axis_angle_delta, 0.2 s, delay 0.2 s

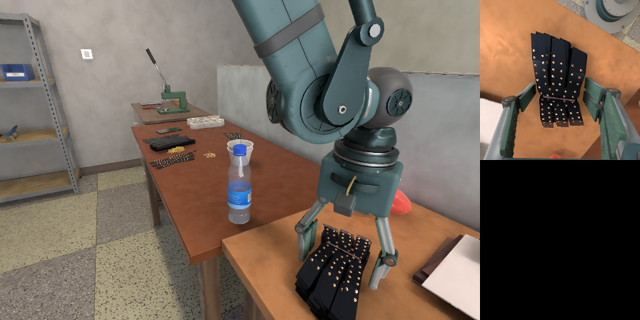R 770 -83 61, -1 1 -100, -58 82 1, 113. Camera 482 -353 411, 29 88 -38, 95 -31 1

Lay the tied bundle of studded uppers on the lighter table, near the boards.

position: 0.0 -0.1 3.8; rotation: -0.70 -0.72 0.00 0.5
